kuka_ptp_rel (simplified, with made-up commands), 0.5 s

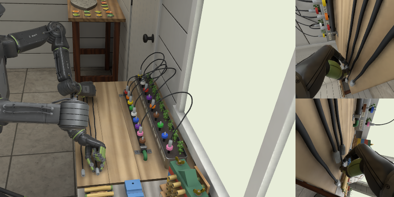R joints 95 17 -132 115 46 -106 89, 433 -218 12, 0 -79 -61, 100 -1 1, 2, tips 15 36 124, 16 59 125, 7 45 63, -10 43 56, -22 42 51. L joints 95 41 -132 120 29 -101 76, 439 326 14, 0 79 -62, -100 0 0, 3, tips 14 -32 125, 16 -57 126, 6 -44 74, -10 -40 66, -22 -39 59. Torso joints 393. Base. Camera 327 -1168 936, 24 82 -53, 97 -23 9

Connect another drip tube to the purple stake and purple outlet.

R: PTP_REL {A1 -0.01, A2 -0.01, A3 0.00, A4 -0.15, A5 0.00, A6 0.11, A7 -0.13}
R: GRIP(0.0)
R: SET_thumb({thumb_x 0.2, thumb_y -1.6, thumb_z 1.1})
R: SET_index({index_x 0.9, index_y 1.2, index_z 0.3})
L: PTP_REL {A1 0.04, A2 0.04, A3 -0.13, A4 -0.10, A5 -0.26, A6 0.25, A7 -0.16}
L: GRIP(0.0)
L: SET_thumb({thumb_x 1.0, thumb_y -10.4, thumb_z -4.1})
L: SET_index({index_x 1.2, index_y 10.2, index_z -4.2})
L: SET_middle({middle_x 0.0, middle_y -0.1, middle_z -3.7})
L: SET_ring({ring_x 0.0, ring_y 0.0, ring_z -2.6})
L: SET_little({little_x 1.0, little_y -0.6, little_z -2.7})
